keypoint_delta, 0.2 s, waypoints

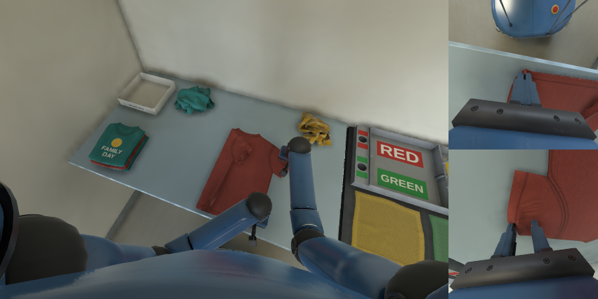R 285 810 450, 11 95 30, -94 0 34, 32. L 103 814 180, 1 100 0, -94 1 35, 3. Base. Head 6 58. Camera 848, 0 85 53, 100 0 0

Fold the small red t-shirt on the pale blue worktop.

R496502501491501504510500497 L499502500505501499496501502 B500500500
